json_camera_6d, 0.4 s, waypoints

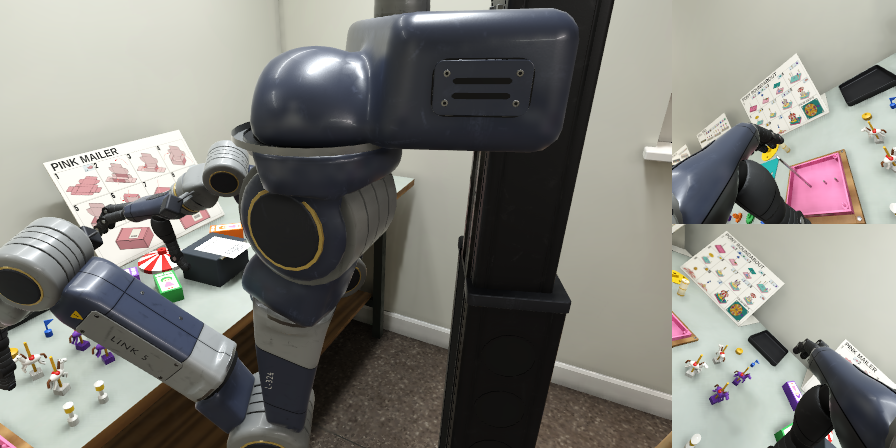R -340 54 764, -30 84 45, -93 -36 7, 96, tips 15 -35 107, 21 128 108, 4 130 108, -13 129 106, -30 123 86. L -442 163 516, -32 84 44, 93 36 -3, 96, tips 15 12 123, 21 -104 125, 4 -106 125, -13 -107 122, -28 -104 102. Base. Camera 1324, -2 -91 -41
{"right": {"position": [-0.340, 0.054, 0.764], "rotation": [-0.216, 0.395, -0.893, -0.930, -0.361, 0.066], "gripper": 0.096, "thumb": [0.015, -0.035, 0.107], "index": [0.021, 0.128, 0.108], "middle": [0.004, 0.130, 0.108], "ring": [-0.013, 0.129, 0.106], "little": [-0.030, 0.123, 0.086]}, "left": {"position": [-0.442, 0.163, 0.516], "rotation": [0.183, -0.401, 0.897, 0.931, 0.365, -0.027], "gripper": 0.096, "thumb": [0.015, 0.012, 0.123], "index": [0.021, -0.104, 0.125], "middle": [0.004, -0.106, 0.125], "ring": [-0.013, -0.107, 0.122], "little": [-0.028, -0.104, 0.102]}, "base": [0.000, 0.000, 0.000]}

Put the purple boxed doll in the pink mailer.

{"right": {"position": [-0.373, 0.055, 0.803], "rotation": [-0.372, 0.364, -0.854, -0.898, -0.375, 0.231], "gripper": 0.096, "thumb": [0.015, -0.029, 0.113], "index": [0.021, 0.124, 0.112], "middle": [0.004, 0.123, 0.114], "ring": [-0.013, 0.120, 0.114], "little": [-0.028, 0.119, 0.091]}, "left": {"position": [-0.443, 0.163, 0.516], "rotation": [0.183, -0.401, 0.897, 0.931, 0.365, -0.027], "gripper": 0.096, "thumb": [0.015, 0.013, 0.123], "index": [0.021, -0.106, 0.124], "middle": [0.004, -0.106, 0.125], "ring": [-0.013, -0.107, 0.121], "little": [-0.028, -0.104, 0.102]}, "base": [0.000, 0.000, 0.000]}
